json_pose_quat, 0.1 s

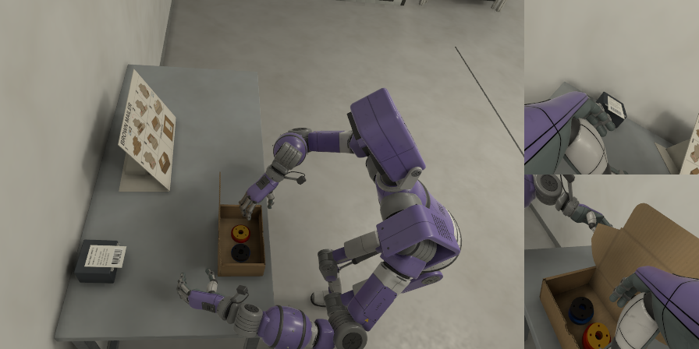R 473 -40 946, -2 9 -100, 87 50 3, 75, tips 15 2 125, 21 92 126, 4 91 126, -13 92 122. L 674 182 927, 23 -91 -34, -97 -24 0, 59, tips 14 -10 124, 21 -84 125, 4 -84 125, -12 -84 121. Base. Camera 626 708 2054, -12 -63 -77, -99 6 11
{"right": {"position": [0.473, -0.040, 0.946], "rotation": [0.032, -0.501, -0.864, -0.035], "gripper": 0.075, "thumb": [0.015, 0.002, 0.125], "index": [0.021, 0.092, 0.126], "middle": [0.004, 0.091, 0.126], "ring": [-0.013, 0.092, 0.122]}, "left": {"position": [0.674, 0.182, 0.927], "rotation": [0.354, 0.645, -0.503, 0.453], "gripper": 0.059, "thumb": [0.014, -0.010, 0.124], "index": [0.021, -0.084, 0.125], "middle": [0.004, -0.084, 0.125], "ring": [-0.012, -0.084, 0.121]}, "base": [0.000, 0.000, 0.000]}

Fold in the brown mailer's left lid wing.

{"right": {"position": [0.490, -0.079, 0.929], "rotation": [0.060, -0.611, -0.787, -0.064], "middle": [0.004, 0.092, 0.126]}, "left": {"position": [0.675, 0.182, 0.927], "gripper": 0.058, "thumb": [0.015, -0.010, 0.124]}}
